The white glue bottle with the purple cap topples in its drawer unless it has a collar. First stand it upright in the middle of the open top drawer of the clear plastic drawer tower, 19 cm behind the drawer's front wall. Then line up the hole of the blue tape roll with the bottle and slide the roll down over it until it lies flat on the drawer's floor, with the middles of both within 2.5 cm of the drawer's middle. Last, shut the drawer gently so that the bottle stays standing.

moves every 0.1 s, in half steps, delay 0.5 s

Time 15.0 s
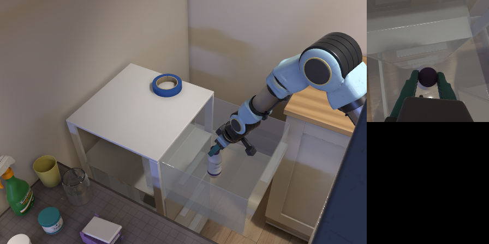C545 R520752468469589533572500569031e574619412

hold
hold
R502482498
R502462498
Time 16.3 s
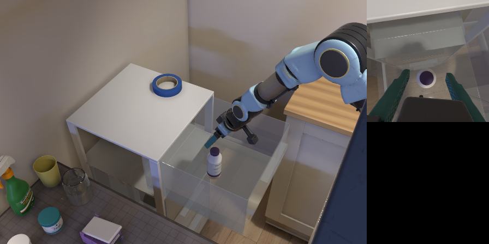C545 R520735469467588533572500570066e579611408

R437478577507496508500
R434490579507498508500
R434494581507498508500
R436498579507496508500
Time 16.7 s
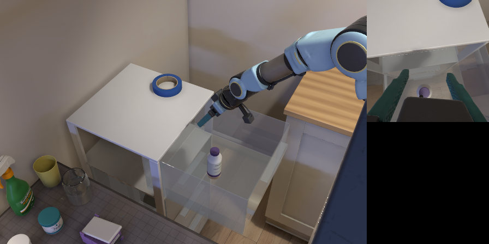C545 R513716477462584538570500571066e584604403

R438498579507496508500
R439498573507498508500
R447502564506498506500
R459506545504498506500
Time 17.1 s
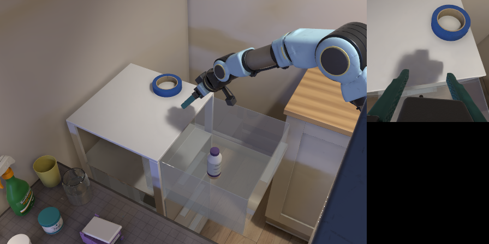C545 R499712493457581540568500573066e580612411

R474508528
R487504513502500502500
hold
hold
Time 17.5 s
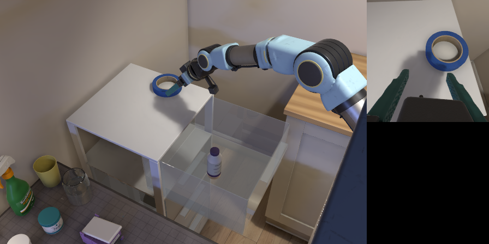C545 R485712510453577542566500575066e574628421

R502498500
R500500502
R493508511
R484518521498502498500
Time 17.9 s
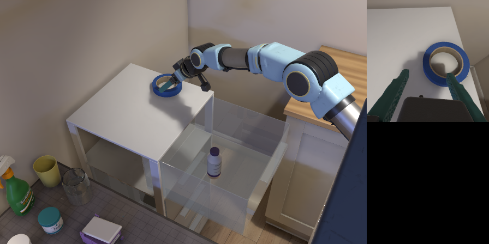C545 R480713515451576543566500575066e570638425

R480530526496502496500
R480534526
R487534517500500498500
R494532506500500498500
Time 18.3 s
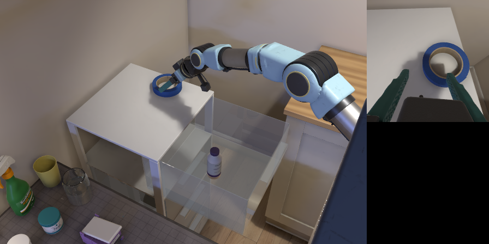C545 R480714515451576543566500575066e570638425

R511522485496500494500
R530510466491500491500
R541498455489500489500
R543500453487500485500
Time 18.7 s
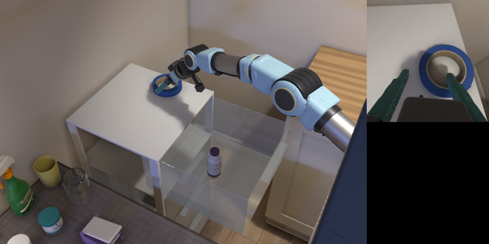C545 R476720521453578542566500575066e566652428

R535500459487500487500
R528500468491500489500
R517500483496500494500
hold
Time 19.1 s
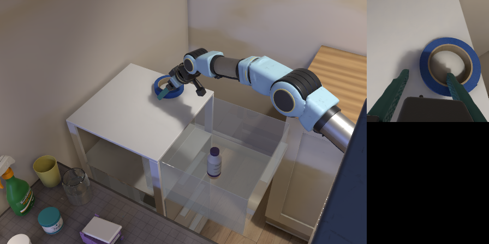C545 R479724516457582538566500575066e565653428

hold
hold
hold
hold
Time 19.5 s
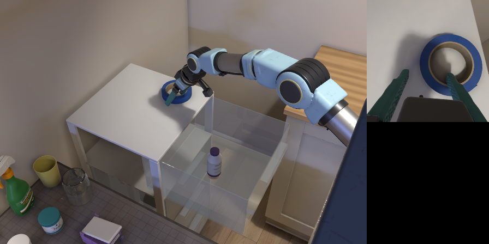C545 R486725509464588532566499575066e567643425

R500498498
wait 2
R500498500
hold
R498498500500500500480
R492500505500502500500
R485502511500504500500
R479504514500506502500
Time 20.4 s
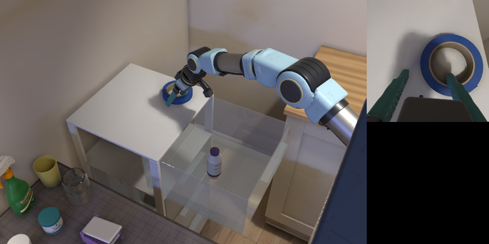C545 R486725509464588532566500575066e567643425

R477506516502506502500
R479504516
R483502513502504502500
R490500507
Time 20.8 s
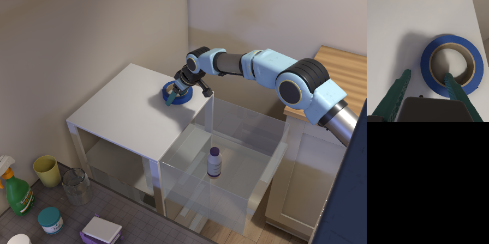C545 R485725509465588532567500574055e566644425

hold
R500496500500500500500
R500498500500500500460
R502498500500500500460
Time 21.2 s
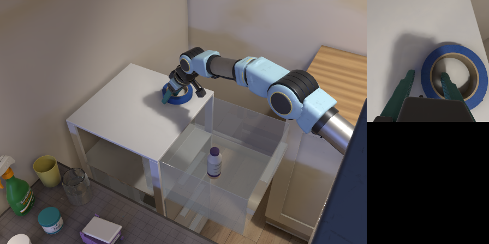C545 R480727512465587534569500572046e563654426

R502498498500500500460
R502498498500500500465
hold
R500498500
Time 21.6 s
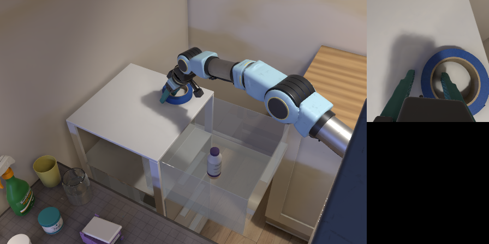C545 R479727513465587535570500571046e562657426

hold
hold
hold
R505480492
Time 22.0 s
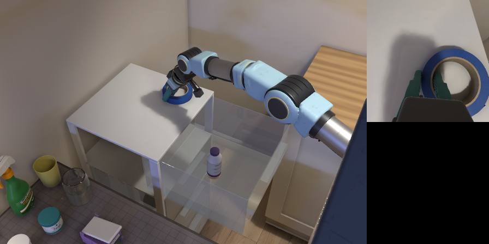C545 R479727513465587535570500571020e562657426

R509462483
R517450465
R530456444
R544468423
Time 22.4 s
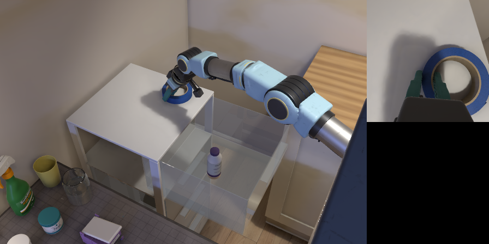C545 R479727513465587535570500571019e562657426

R554488410
R557500404500502498500
R559502401
R557502402
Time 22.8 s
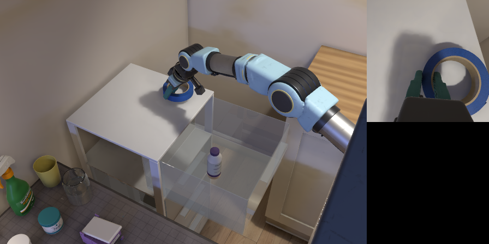C545 R481721510465587535571500571019e563646424

R557502404498502498500
R555514406
R552530414
R541560433
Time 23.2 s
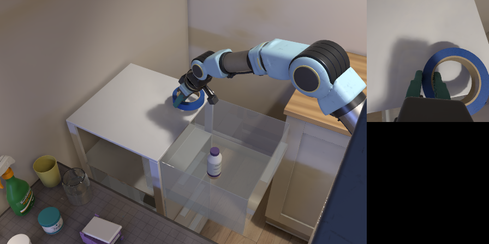C545 R491717492465587535571500570019e570622412

R529584452
R518590471500502498500
R511576483
R505568492
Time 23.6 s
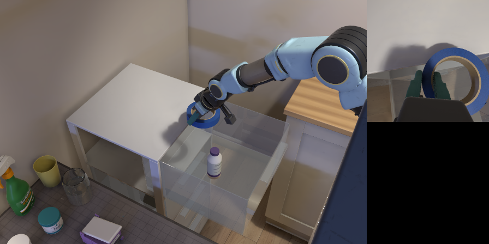C545 R503719471465587535572500570019e575607400

R504560496
R502550498
R502538498
R502520500
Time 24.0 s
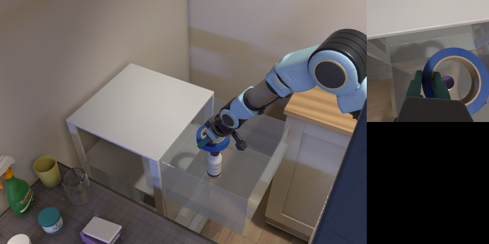C545 R510735460466587535572500569019e572609398

hold
hold
hold
R500508498
